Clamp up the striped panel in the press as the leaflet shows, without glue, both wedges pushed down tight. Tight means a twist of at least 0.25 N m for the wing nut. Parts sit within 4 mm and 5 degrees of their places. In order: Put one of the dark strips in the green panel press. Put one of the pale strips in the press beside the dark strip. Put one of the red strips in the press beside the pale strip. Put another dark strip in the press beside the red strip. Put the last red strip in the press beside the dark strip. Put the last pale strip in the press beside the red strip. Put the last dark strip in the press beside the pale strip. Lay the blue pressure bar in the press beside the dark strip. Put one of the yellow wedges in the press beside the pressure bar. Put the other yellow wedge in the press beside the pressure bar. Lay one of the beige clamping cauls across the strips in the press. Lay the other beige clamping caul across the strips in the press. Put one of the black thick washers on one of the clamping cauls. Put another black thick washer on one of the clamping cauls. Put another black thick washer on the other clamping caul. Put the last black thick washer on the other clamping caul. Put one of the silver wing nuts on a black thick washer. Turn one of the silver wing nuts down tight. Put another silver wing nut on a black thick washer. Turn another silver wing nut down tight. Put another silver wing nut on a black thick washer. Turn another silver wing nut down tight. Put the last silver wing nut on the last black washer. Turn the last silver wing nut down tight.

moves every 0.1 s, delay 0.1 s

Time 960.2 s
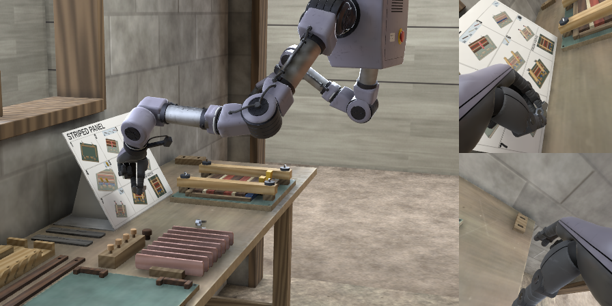C512 R536589903500600500412500547096t515488623i526605624m505606625r484606622l460602603e619582859 L439622726500600500528500404009t515468625i521442626m505446625r488458556l473461552e523565688

L496500510
hold
hold
hold
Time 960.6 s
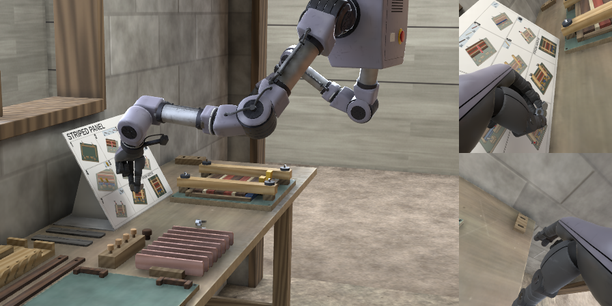C512 R536589902500600500412500547096t515488623i526605624m505606625r484606622l460602603e620582859 L437622730500600500527500404009t515468625i521442626m505446625r488457556l472461551e520567695

B499496500
B497487500
L501501501 B494475500
B492462500
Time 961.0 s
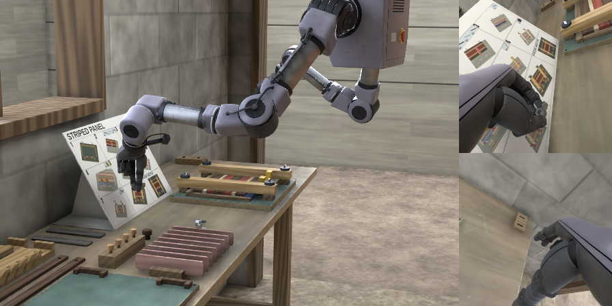C512 R538589905500600500412500547096t515488623i526605624m505606625r484606622l460602603e621582860 L439622733500600500527500404009t515468625i521442626m505446625r488457556l472461551e522567696

B489452500
B487444500
B486441500
B486440501
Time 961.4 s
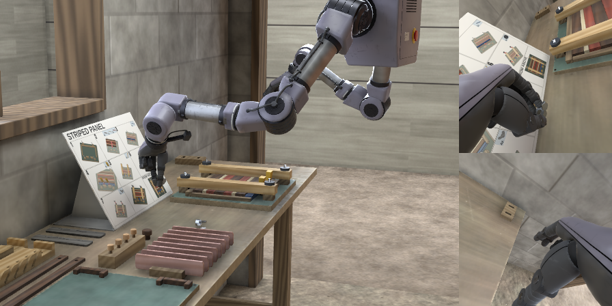C512 R553589922500600500412500547096t515488623i526605624m505606625r484606622l460602603e634582876 L454622750500600500527500404009t515468625i521442626m505446625r488457556l472461551e534567712

B487442501
B488448500
B490457500
B492468500
